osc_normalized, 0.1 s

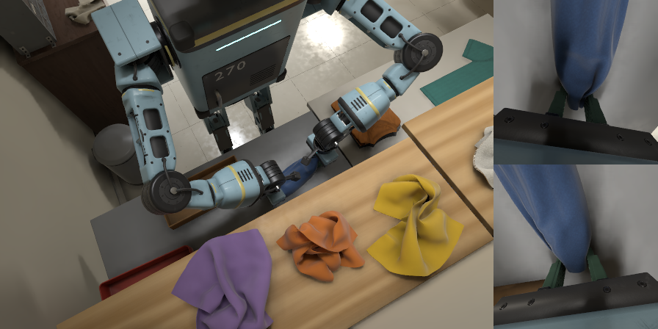R 360 -76 12, 0 0 -100, 100 3 0, 35. L 327 141 12, 0 0 -100, -100 -3 0, 30. Base. Camera 610 -234 1045, -35 13 -93, 47 88 -6

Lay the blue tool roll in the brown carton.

[0.000, 0.000, 0.000, 0.000, 0.000, 0.000, 0.49, 0.000, 0.000, 0.000, 0.000, 0.000, 0.000, 0.59, 0.000, 0.000, 0.000]
